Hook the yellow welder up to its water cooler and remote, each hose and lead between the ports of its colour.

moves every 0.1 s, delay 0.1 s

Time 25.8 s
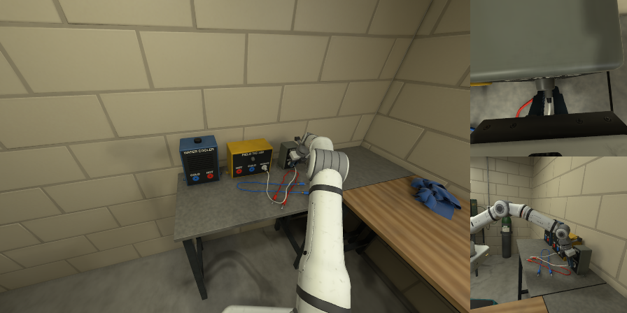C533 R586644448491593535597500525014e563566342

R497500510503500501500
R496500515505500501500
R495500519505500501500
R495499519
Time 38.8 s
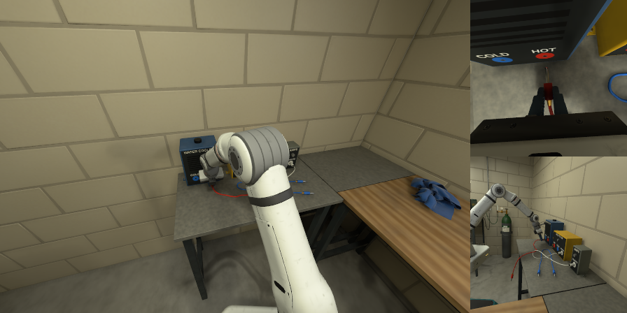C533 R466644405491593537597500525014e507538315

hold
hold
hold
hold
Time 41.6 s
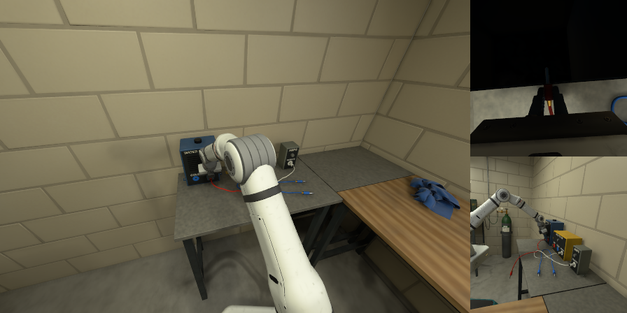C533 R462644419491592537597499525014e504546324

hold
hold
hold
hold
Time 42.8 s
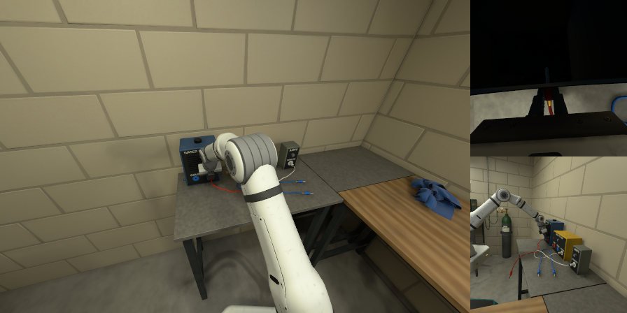C533 R463644418490593537597500526014e505545322

hold
hold
R501500498499500499520
hold
hold
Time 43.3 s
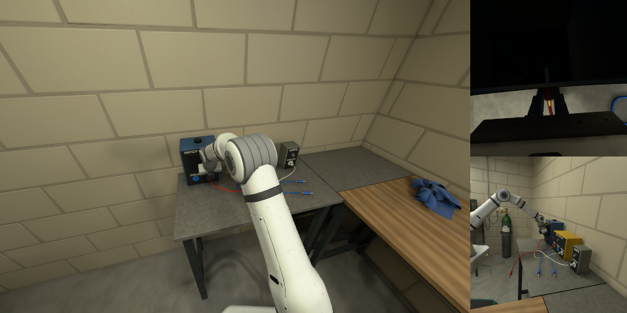C533 R463644417491593536597500526020e505545322

hold
hold
hold
R503491494500494500500
R509482488500486500500
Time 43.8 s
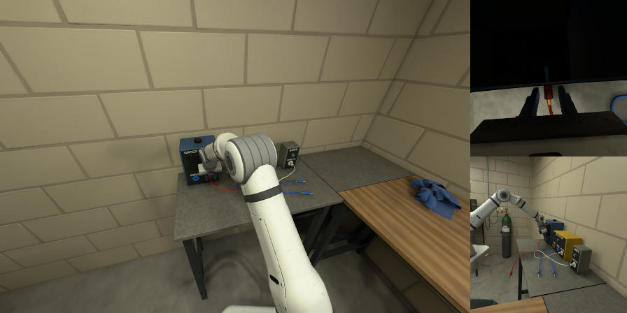C533 R463644417491593536597500526034e505545323

R518474483500478500500
R526475481500472500500
R533482483500468500500
R539491485499467500500
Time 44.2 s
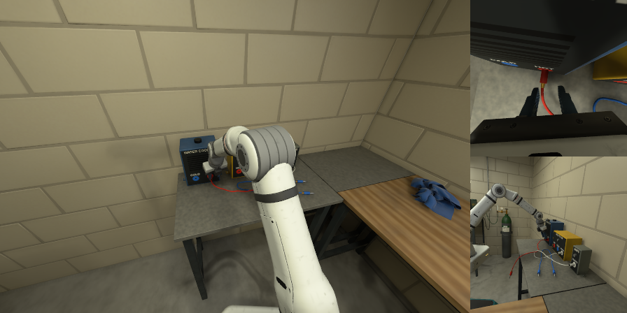C533 R471634410479593531582500558034e516535314

R543498488499467500500
R546501489500468500500
R547501489500468499500
R547501489500467499500
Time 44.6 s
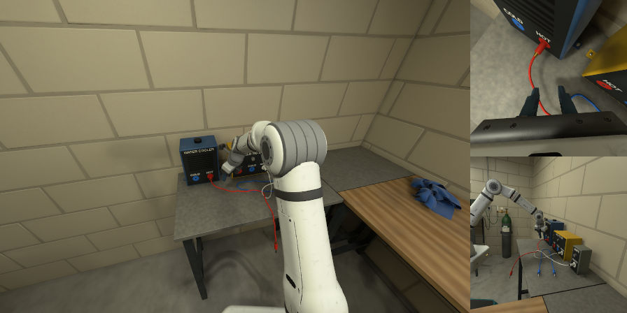C533 R490633405467593517547500588034e526534314

R547502489500467499500
R548502488500468499500
R548502488500468499500
R549502489500468500500
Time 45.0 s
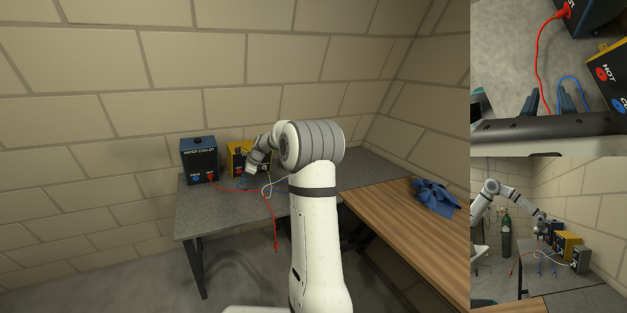C533 R508633400463593502507500600034e533535317

R549502489500468500500
R549502489500468499500
R550502488500468499500
R552504489500468499500
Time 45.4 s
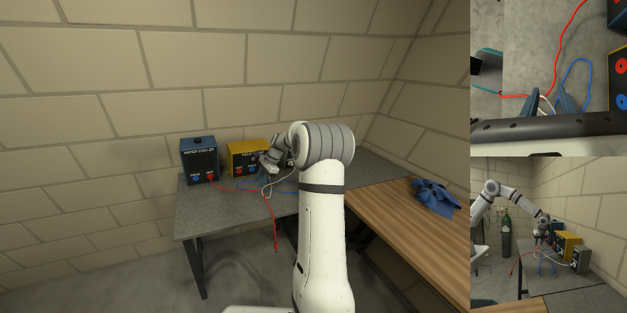C533 R531634395467593484455500589034e543539322

R554506489500468499500
R553508489500469499500
R545507491500474500500
R533506494500481500500
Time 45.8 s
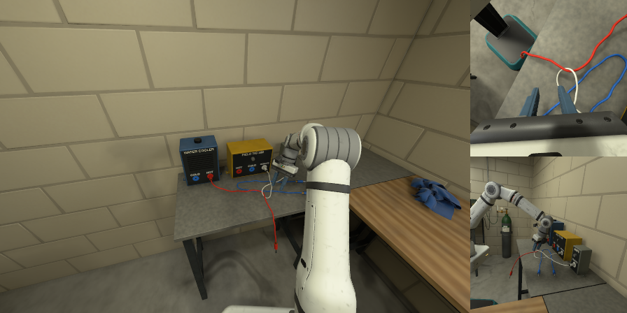C533 R551636391477593472423500564034e549541324

R517504496500490499500
hold
R500500500
R500500500500500500500
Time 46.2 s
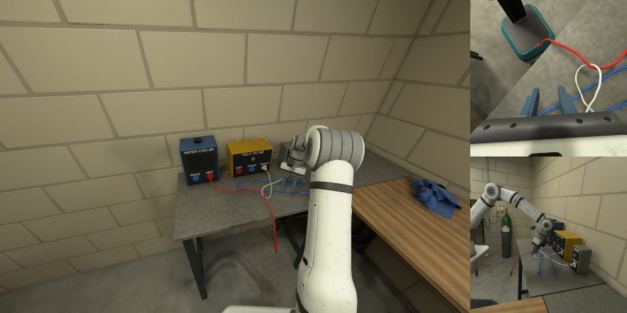C533 R560638389482593468413500550034e551543326

R500500500
R498499498500500499500
R492498491502502495500
R484496482503504490504
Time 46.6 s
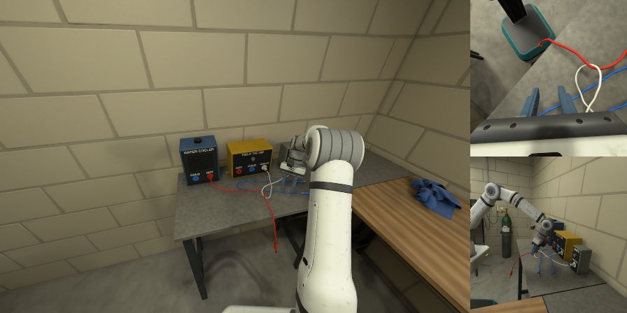C533 R559638388484594469414502551034e550541324

R474493470505506483500
R467492461506507478507
R463491456506507476500
R464492455505506476503
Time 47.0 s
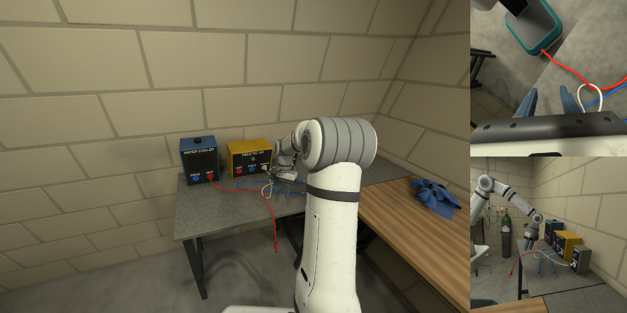C533 R548635375506597477421519558041e541532312

R468498456505505475500
R473505455506503474503
R481516457507500474500
R490526460508498475500
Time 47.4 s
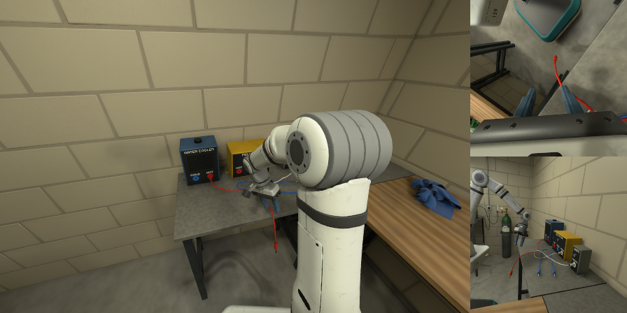C533 R535637354545588486437543565047e527524295

R498536465509496477500
R504541469510494478505
R506542472510492479500
R506543473510492480500
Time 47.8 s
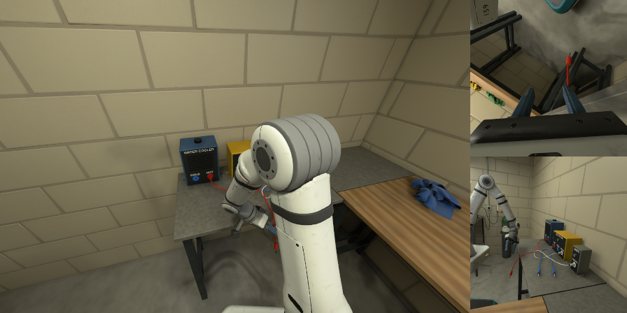C533 R535654340573569502447553566052e513529302

R506544476510492481500
R505545482512492483503
R502545495515493489500
R499545507517494496500
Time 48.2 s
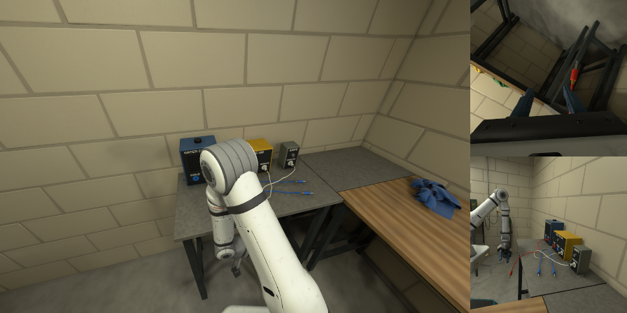C533 R537670332585549520453555569055e494545315

R497542519518496502500
R496537526519497506500
R496528524516498506500
R497519518511499505500
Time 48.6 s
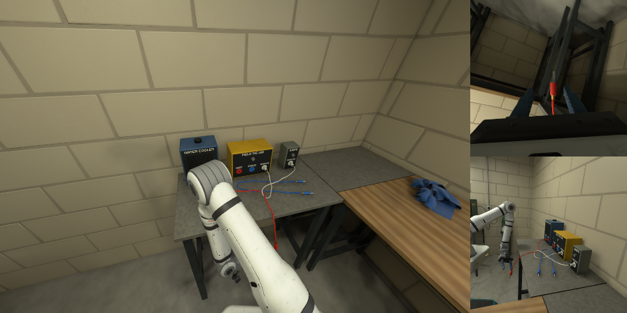C533 R536688341582543538447532578055e480571329

R498510510506499503500
hold
hold
hold
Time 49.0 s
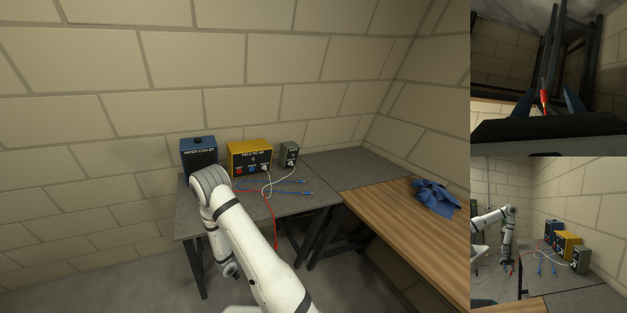C533 R536691344580543541445526580055e480573331

hold
R505496501500500500494
R511493502500500500484
R517492504501500499500
R520492506501500498487
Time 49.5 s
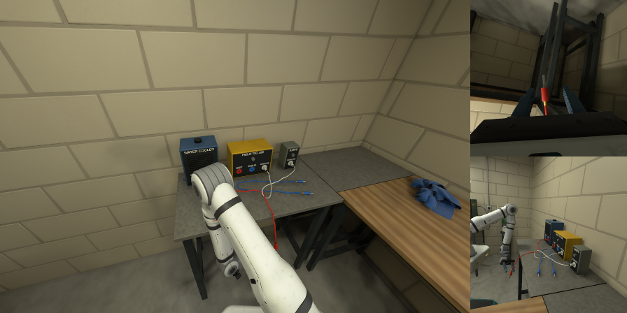C533 R538690344580543541445526580048e482572332

R519494508
R515497508
R511500506
R507501504
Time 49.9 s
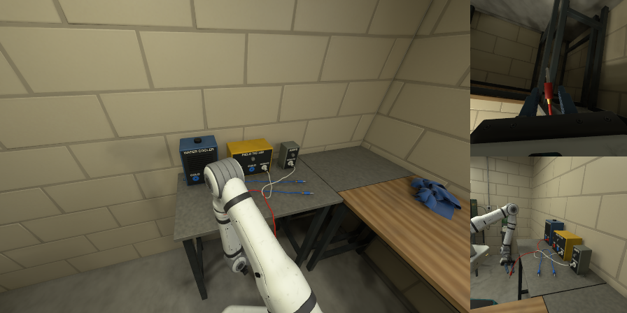C533 R546687348581542541446527580035e491571337

R504500502
R501500501
hold
R500500500500499500465
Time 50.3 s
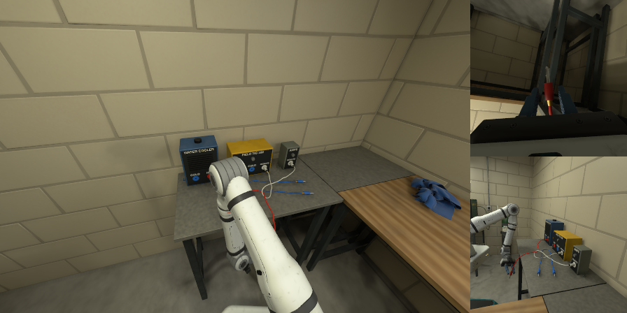C533 R547688349581542541446527580035e492571338

hold
R500500500500500500500
hold
hold
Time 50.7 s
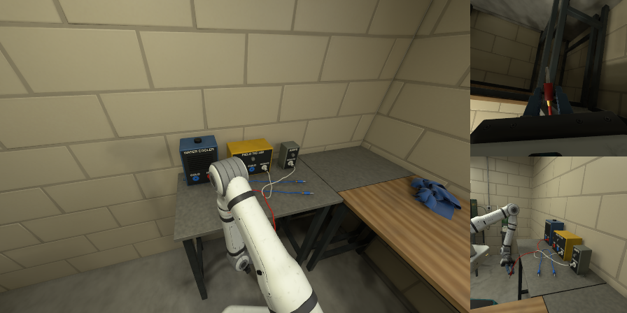C533 R547688349581542542445527579021e492571338

hold
hold
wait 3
R494496493498504504500
R486492484495508510500
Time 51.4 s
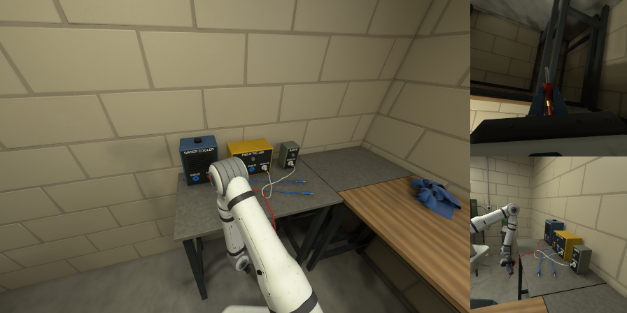C533 R547688348581542541446527580014e492569337

R477487475493512516500
R471484469491515521500
R468480469490517523500
R468476472491518524500
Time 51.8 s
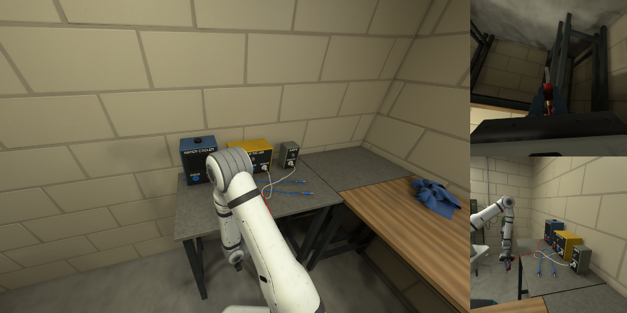C533 R537682338573565521455523586014e497547321

R473468484492519523500
R480459496493520520500
R489452508494520517500
R495450516495519514500
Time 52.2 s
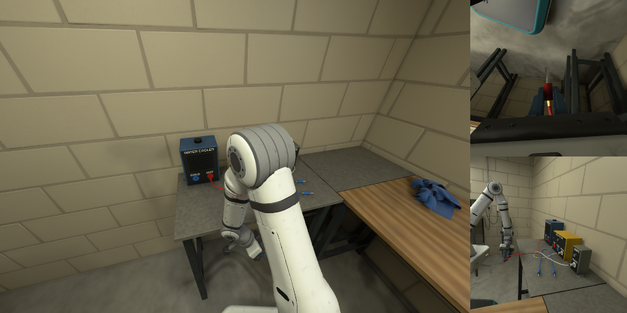C533 R526667333552585495473522594014e515529302

R497451523496520513500
R495454528498522513500
R492461533500524514500
R490469537503525514500
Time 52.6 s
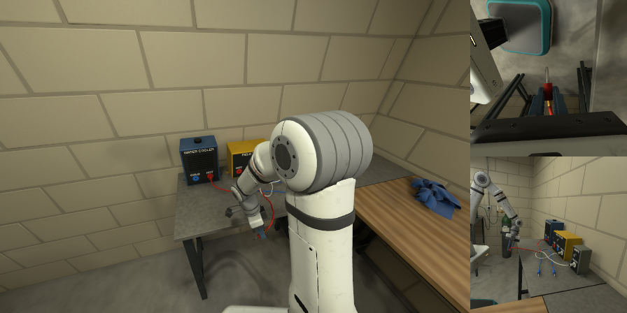C533 R524647343529593479498522597014e526524294

R488478540505526514500
R487485542507526513500
R487490544509526512500
R487492545511526511500
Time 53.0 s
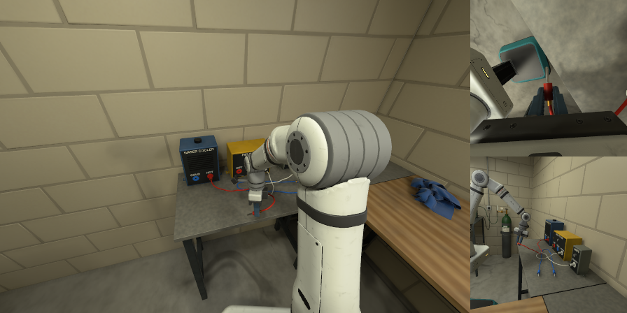C533 R520638358505598479527519594014e529524297

R487493546512526510500
R487492546513526510500
R487492547514526509500
R488493548514526507500
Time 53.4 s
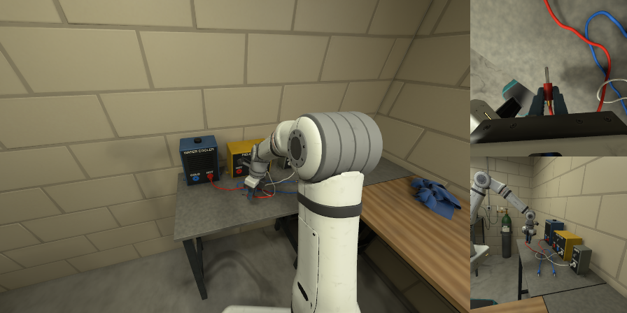C533 R513635380483599501563510577014e531526302

R489497551514526505500
R490502552514526504500
R491512551512526502500
R492522549509525500500
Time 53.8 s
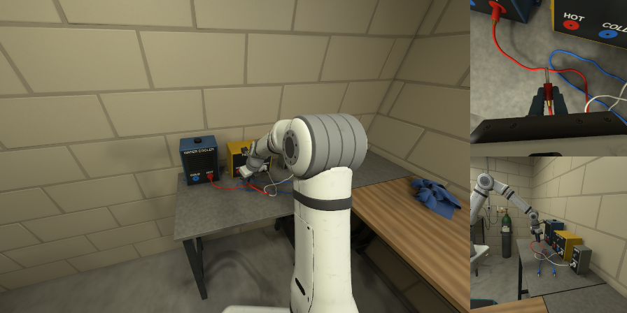C533 R509634402482595527587503549014e529530309

R494526538505520500500
R496522525503513500500
R498512511501506500500
hold
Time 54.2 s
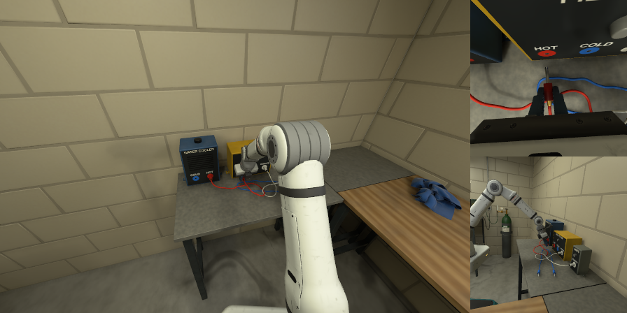C533 R507644416490593536597500525014e526537319

hold
hold
hold
R499500504
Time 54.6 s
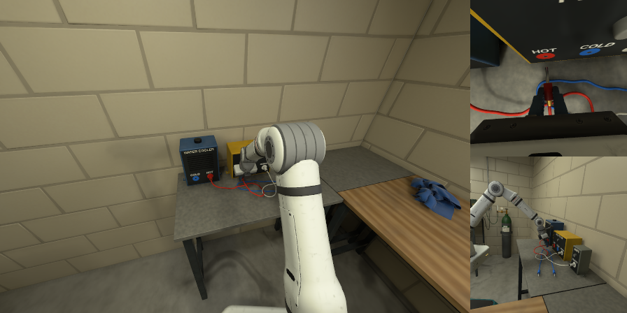C533 R507644416490593536597500525014e526537319

R498500509
R497500511
R497500510
R497499510
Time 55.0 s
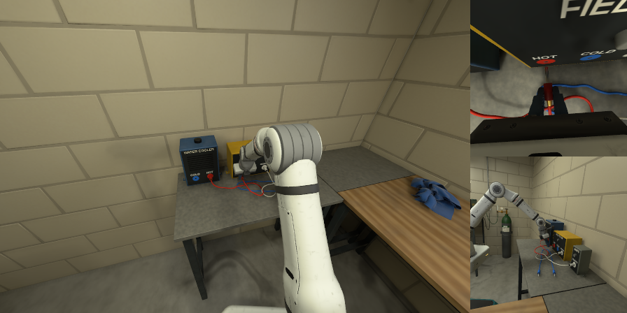C533 R506644420490593536597500525014e525539322

R497500511501500500500
R497500514
R496499516502500500500
R495499517503500500500
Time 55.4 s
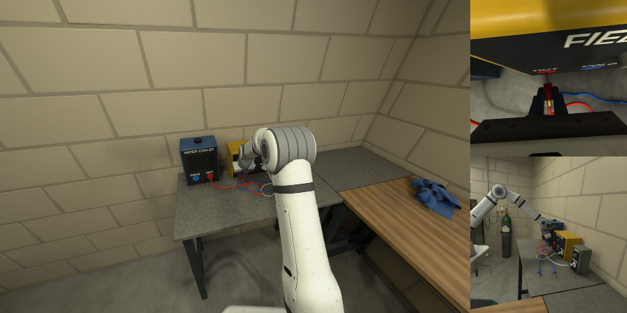C533 R505644424490593536597500525014e524542325

R494499521504500501500
R494499522504500501500
R494499525505500501500
R494499522505500501500
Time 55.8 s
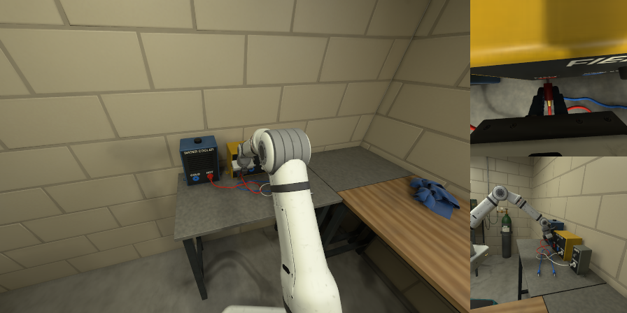C533 R504644428490592537597500525014e523544328

R496498516
hold
hold
R496499517
R495499518
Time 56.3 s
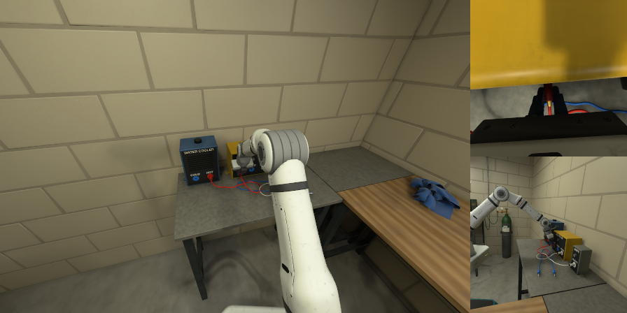C533 R503645430490592537597500525014e523544329

R495499520
R495499521505500501500
hold
hold
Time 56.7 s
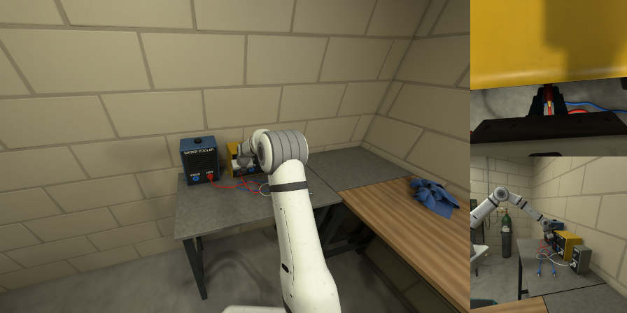C533 R503645430490592537597500525014e523545330

R497499514503500501500
R498499507502500500500
R500499502500500500500
R501499499499500500500
R501499498
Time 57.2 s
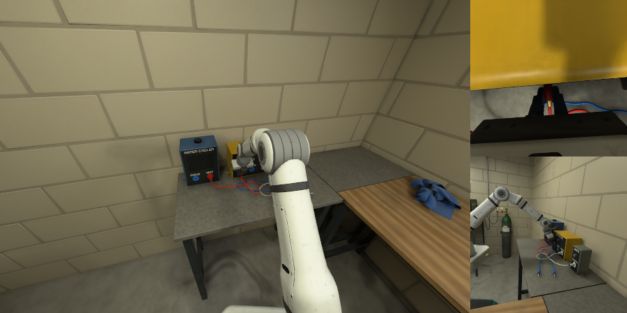C533 R504645428490592537597500525014e524544327

hold
hold
R501500498499500499520
hold
hold
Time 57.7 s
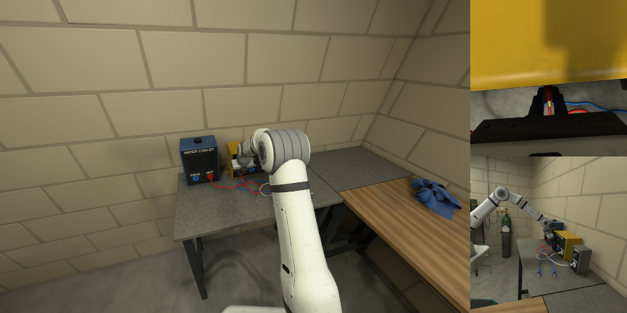C533 R504645428491593537597500525014e524544327

hold
hold
hold
hold
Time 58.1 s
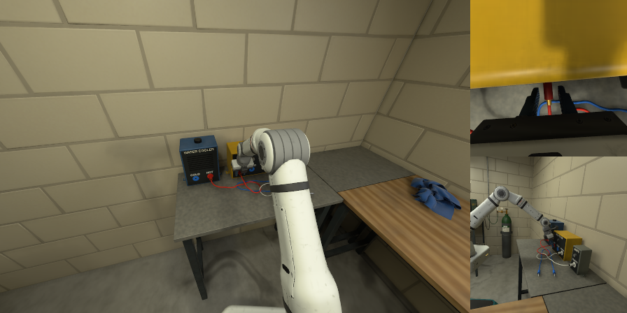C533 R504645428491593536597500525034e524544327

hold
R504493497500506500500
R509485493500513500500
R516477488500521500500
R523474487500527500500
